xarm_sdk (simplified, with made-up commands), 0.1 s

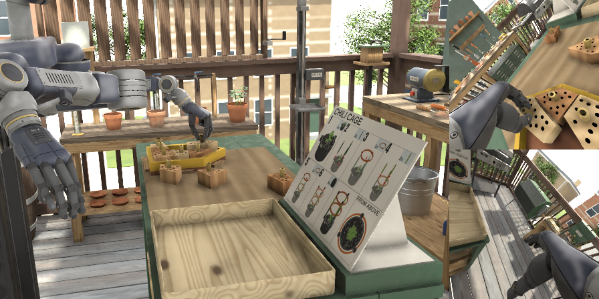R 323 -573 250, 3 -3 -100, 78 -63 5, 96, tips 15 -12 123, 21 106 124, 4 106 125, -13 107 122, -28 104 102. L 478 435 112, 7 -1 -100, -98 19 -7, 8, tips 16 -34 124, 23 -57 125, 6 -57 125, -10 -43 56, -22 -42 51. Base. Camera 656 -1353 559, -5 96 -27, 100 4 -3
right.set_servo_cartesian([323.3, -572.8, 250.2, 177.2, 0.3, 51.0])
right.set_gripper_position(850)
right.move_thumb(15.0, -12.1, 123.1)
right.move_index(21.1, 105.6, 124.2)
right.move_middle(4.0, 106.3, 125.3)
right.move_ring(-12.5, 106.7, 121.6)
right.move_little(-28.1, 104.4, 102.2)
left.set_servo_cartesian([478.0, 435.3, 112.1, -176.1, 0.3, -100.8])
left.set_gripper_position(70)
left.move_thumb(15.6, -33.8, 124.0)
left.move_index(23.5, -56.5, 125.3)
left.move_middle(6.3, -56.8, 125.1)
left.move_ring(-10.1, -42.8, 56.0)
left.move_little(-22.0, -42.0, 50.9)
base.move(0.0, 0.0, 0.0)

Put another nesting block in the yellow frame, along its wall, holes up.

right.set_servo_cartesian([323.1, -572.8, 249.6, 177.3, 0.3, 51.0])
left.set_servo_cartesian([483.4, 433.0, 102.6, -176.1, 0.4, -100.7])
left.set_gripper_position(0)
left.move_thumb(15.5, -43.3, 121.0)
left.move_index(22.9, -54.2, 124.6)
left.move_middle(6.0, -49.5, 121.8)
left.move_ring(-10.2, -43.0, 55.8)
left.move_little(-21.5, -41.6, 50.9)
